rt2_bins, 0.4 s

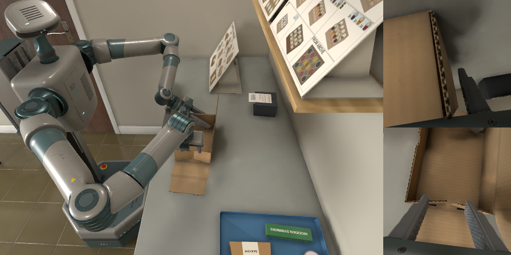R 590 -191 84, 6 41 -91, 99 -13 1, 64. L 672 31 29, 81 -12 -57, 17 98 4, 40. Base. Camera 644 -860 845, -5 72 -69, 100 2 -5

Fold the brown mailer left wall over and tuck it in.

0 128 128 128 128 128 128 126 122 127 149 119 148 129 143 128 128 128
